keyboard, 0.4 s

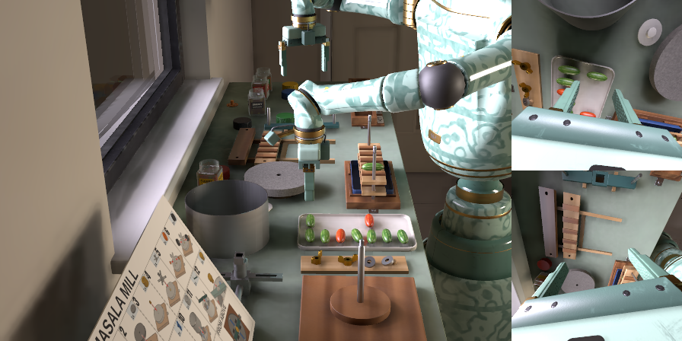R 117 524 1906, 0 100 -1, 96 0 29, 110. L 98 676 1438, 0 100 1, 8 -1 100, 61. Base. Camera 774, -2 40 92, 100 4 0

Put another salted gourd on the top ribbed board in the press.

L> a1 f22
